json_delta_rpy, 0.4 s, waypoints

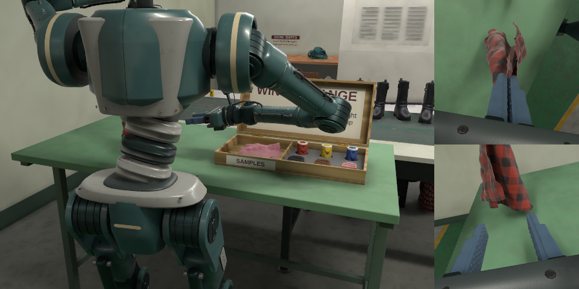R 406 -2 150, 16 97 -18, 99 -16 1, 50. L 432 189 363, 0 0 -100, -100 8 0, 2. Base. Camera -872 -355 493, 93 19 -31, 20 -98 0

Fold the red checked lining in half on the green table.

{"right": {"rotation": {"roll": 0.0, "pitch": 0.1, "yaw": -0.5}}, "left": {"position": {"x": 0.0, "y": 0.4, "z": 0.0}, "rotation": {"roll": 0.0, "pitch": 0.0, "yaw": -0.1}, "grip": 0.00}}
